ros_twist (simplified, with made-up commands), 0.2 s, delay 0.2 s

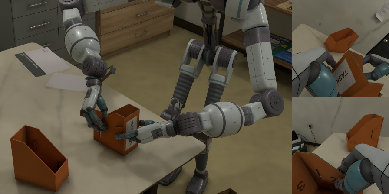R 778 -96 102, 3 59 -80, 99 -12 -5, 0, tips 22 48 153, 32 65 154, 8 66 154. L 752 5 107, -22 -88 -42, -97 21 9, 66, tips 22 0 154, 22 -118 155, 9 -56 79. Base. Camera 1993 700 1153, -76 -38 -53, -49 87 6

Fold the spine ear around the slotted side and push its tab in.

right_twist: {linear: {x: 0.000, y: 0.000, z: 0.000}, angular: {x: 0.00, y: 0.00, z: 0.00}}
right_gripper: {position: 0.000}
right_thumb: {thumb_x: 0.000, thumb_y: 0.000, thumb_z: 0.000}
right_index: {index_x: 0.000, index_y: 0.000, index_z: 0.000}
right_middle: {middle_x: 0.000, middle_y: 0.000, middle_z: 0.000}
left_twist: {linear: {x: 0.000, y: 0.000, z: 0.000}, angular: {x: 0.00, y: 0.00, z: 0.00}}
left_gripper: {position: 0.047}
left_thumb: {thumb_x: 0.000, thumb_y: 0.002, thumb_z: -0.002}
left_index: {index_x: 0.001, index_y: -0.008, index_z: -0.002}
left_middle: {middle_x: 0.000, middle_y: 0.000, middle_z: 0.000}
cmd_vel: {linear: {x: 0.000, y: 0.000}, angular: {z: 0.00}}
